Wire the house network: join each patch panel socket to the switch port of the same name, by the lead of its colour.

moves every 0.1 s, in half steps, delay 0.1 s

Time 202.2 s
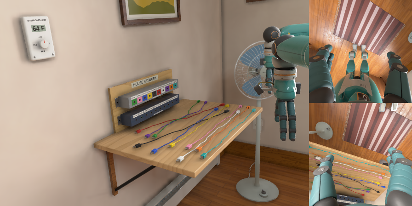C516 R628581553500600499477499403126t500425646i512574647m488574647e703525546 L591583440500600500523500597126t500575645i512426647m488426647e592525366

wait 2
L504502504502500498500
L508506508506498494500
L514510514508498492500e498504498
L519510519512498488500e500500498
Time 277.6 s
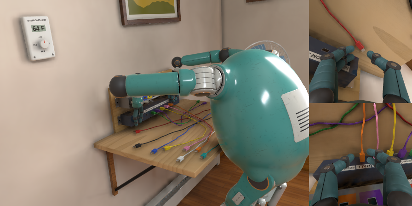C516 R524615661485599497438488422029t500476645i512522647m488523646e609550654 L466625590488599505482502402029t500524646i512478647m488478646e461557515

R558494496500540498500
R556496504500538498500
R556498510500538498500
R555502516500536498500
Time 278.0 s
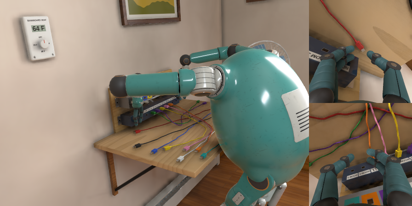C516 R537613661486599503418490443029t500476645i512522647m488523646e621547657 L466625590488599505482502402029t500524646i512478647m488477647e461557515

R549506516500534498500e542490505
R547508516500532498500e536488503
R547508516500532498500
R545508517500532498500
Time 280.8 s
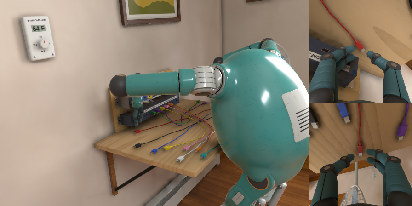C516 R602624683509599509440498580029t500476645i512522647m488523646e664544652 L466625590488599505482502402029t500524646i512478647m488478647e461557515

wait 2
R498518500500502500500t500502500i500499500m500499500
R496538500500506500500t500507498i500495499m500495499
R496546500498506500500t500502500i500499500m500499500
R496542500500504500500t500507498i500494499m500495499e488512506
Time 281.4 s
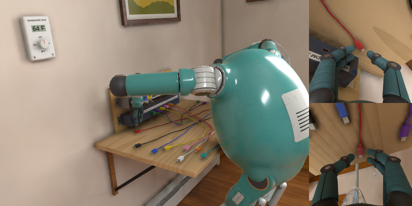C516 R602630683509599509442498581023t500480645i512520646m488521646e662546653 L466625590488599505482502402029t500524646i512478647m488478647e461557515

R498536500t500500501i500499501m500499501e492508504
R498528500t500503499i500497499m500497499e492508504
R498518502t500498501i500501500m500500501 L494500504498498498500
Rt500498501i500501500
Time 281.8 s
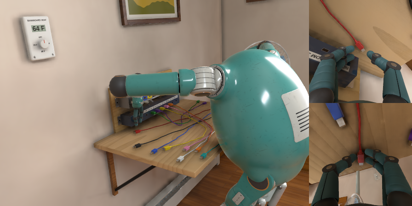C516 R602637683509599509443498582019t500482644i512517646m488518646e661548654 L466625590488599505482502402029t500524646i512478647m488478647e461557515

R500502500
hold
Rt500498501i500502501
Rt500497501
Ri500503502
hold
Rt500503501i500498501m500495500
R500502500t500505500i500495500m500494500
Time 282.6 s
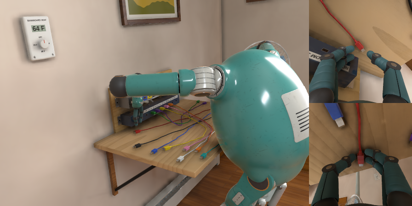C516 R602636683509599509443498582021t500480646i512518647m488518647e661548654 L466624590488599504482502402029t500524646i512478647m488477647e461557515

Rt500506500m500494500
Rt500506500i500494500m500494500
R502502498t500501500i500495500m500499500
Ri500495500m500499499
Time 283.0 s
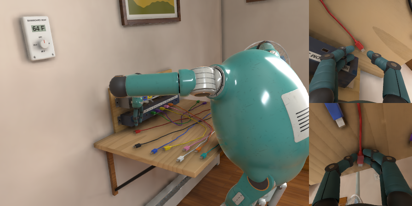C516 R602636682509599509443498582011t500485646i512513647m488514648e661548654 L466624590488599504482502402029t500524646i512478647m488477647e461557515

Ri500497500
Rt500509497i500496498m500492497
Rt500515494i500492496m500488496 Lm500497500
Rt500519492i500489495m500485495
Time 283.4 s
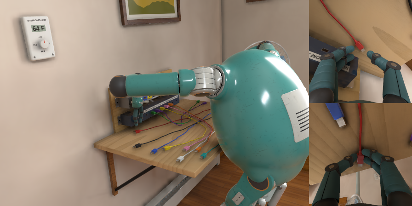C516 R602636682509599509443498582009t500486646i512511646m488513647e661548654 L466624590488599504482502402029t500524646i512478647m488477647e461557515

R498502502i500488495m500485494
R498502502
hold
Lm500497501
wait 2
R500496504500492500500
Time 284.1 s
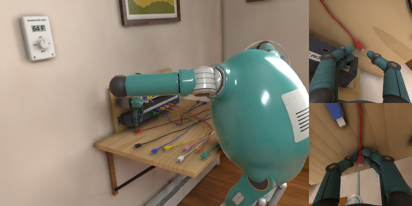C516 R602637682509599509443498582008t500487646i512511646m488513647e661548654 L466624590488599504482502402029t500524646i512478647m488477647e461557515

R502490504500484500500
R502484506500478500500
R504482510500476500500
R517484529500478500500
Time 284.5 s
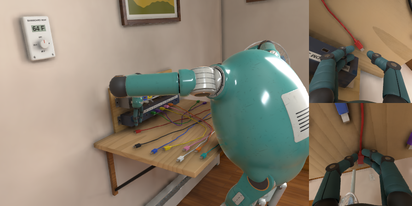C516 R603633684507599510431498572008t500487646i512511646m488513647e663546653 L466624590488599504482502402029t500524646i512478647m488477647e461557515

R532490553500484498500
R540494567500486498500
R542496569500488500500
R536496559500490500500
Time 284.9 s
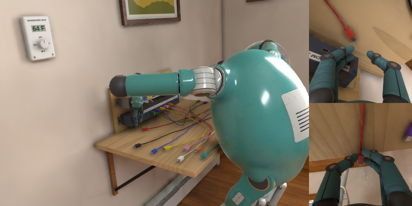C516 R611632697507599510423498564008t500487646i512511646m488513647e665546652 L466624590488599504482502402029t500524646i512478647m488477647e461557515

R528496545500494500500 Lm500498500
R515498526500496500500
hold
hold
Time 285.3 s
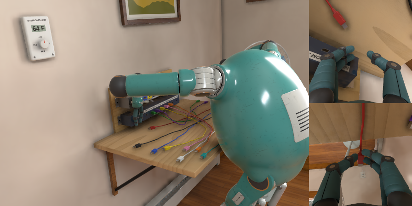C516 R615631703506599510421498561008t500487646i512511646m488513647e666547652 L466624590488599504482502402029t500524646i512478647m488478647e461557515

Lm500497500
hold
hold
L510498502500490500500
L526496499500480500500e502492510
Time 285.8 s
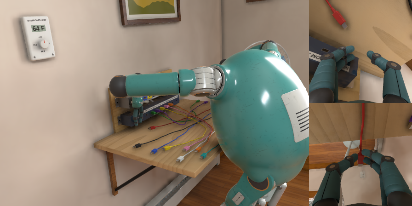C516 R614631703506599511421498561008t500487646i512511646m488513647e666547652 L467624590487599504484502401030t500524646i512478647m488477646e461557515

L546492498498474498500m500499500
L556488498498470498500m500501500
L558488506498466498500m500502500
L553486520500464500500
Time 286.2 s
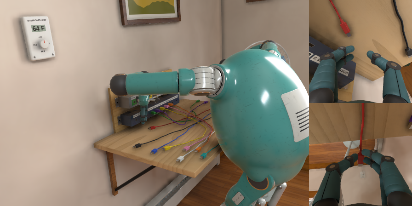C516 R614631703506599511421498561008t500487646i512511646m488513647e666547652 L477622590488599501506502400030t500524646i512478647m488476646e462556519

L543488537500464500500
L536492547500466498500
L530502545500466498500
L521512537500470500500
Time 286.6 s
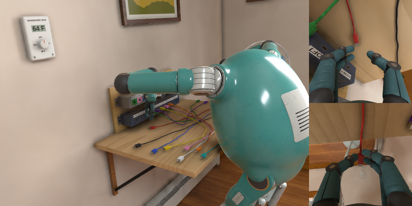C516 R614631703506599511421498561008t500487646i512511646m488513647e666547652 L485621599488599498532502405029t500524646i512478647m488477646e465558531

L511520522500478500500
L504522510500484500500
L502516502
hold
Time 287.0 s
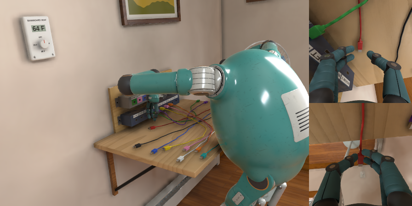C516 R614631703506599511421498561008t500487646i512511646m488513647e666547652 L487625602488599496544501410029t500524646i512478647m488477646e467561535

hold
hold
hold
L500518502500498500500t500498500i500501500m500501500
L500536504t500493498i500505499m500505499
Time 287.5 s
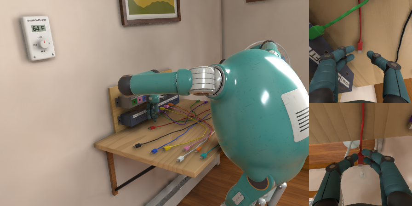C516 R614631703506599511421498561008t500487646i512511646m488513647e666547652 L487626602488599496544502410029t500524645i512478647m488478646e467562535

L502544504t500498500i500501500m500501500
L502542502t500493498i500506499m500505499
L502538500t500500501i500501501m500501501e502512502
L500530500t500496499i500504499m500504499
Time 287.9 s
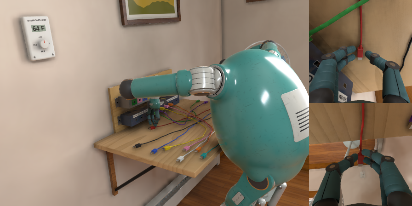C516 R614631703506599511421498561008t500487646i512511646m488513647e666547652 L488635603488599496545501410019t500518644i512482646m488481646e468566536

L498516502t500502501i500499500m500500501
L500506500t500502501i500499500
hold
Li500497501m500499500
Lt500502501
hold
Lt500503501i500497502
hold
Lt500497500i500502501m500504500
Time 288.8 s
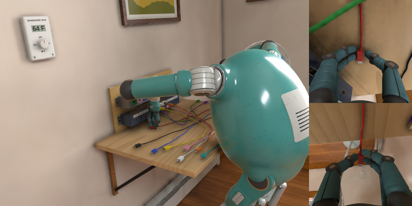C516 R614631703506599511421498561008t500487646i512511646m488513647e666547652 L488637603488599496545502410021t500520646i512482646m488481647e468566537

L500502498t500495500i500504500m500505500
L502502496t500494500i500505500m500505500
Lt500495500i500506500m500505500
Lt500499500i500505500m500501500
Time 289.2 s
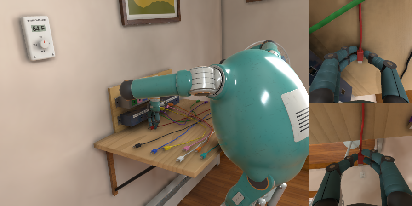C516 R614631703506599511421498561008t500487646i512511646m488513647e666547652 L488637603488599496545502410012t500515646i512486647m488485647e468566536

Li500505500
Li500506500
hold
Lt500493497i500504498m500506498
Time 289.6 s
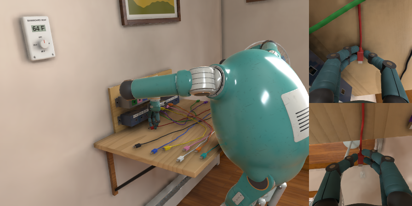C516 R614631703506599511421498561008t500487646i512511646m488513647e666547652 L488637603488599496545502411012t500516646i512489647m488485647e468566536

Lt500486494i500507496m500510496
Lt500482492i500511495m500514495
Li500512495m500513495
hold
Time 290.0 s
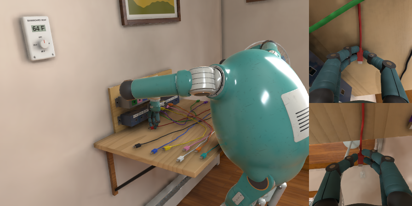C516 R614631703506599511421498561008t500487646i512511646m488513647e666547652 L488637602488599496545502410008t500513645i512489646m488486647e468566536

hold
R492500500500492500500
R484500499500482500500
R478498497500472500500
R474498497500466500500
